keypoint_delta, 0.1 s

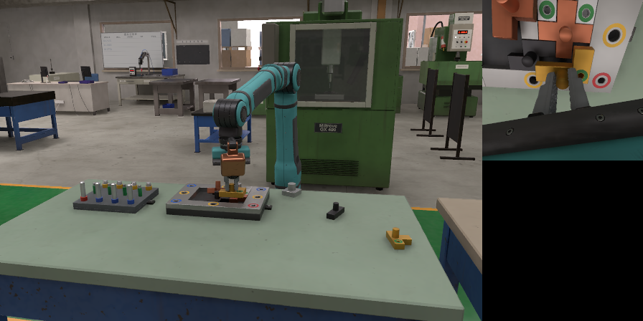R -34 395 1189, 0 100 1, 100 0 9, 17. Camera 1331, 0 26 97, 100 1 0

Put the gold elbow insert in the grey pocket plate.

R500511500506500501496500500
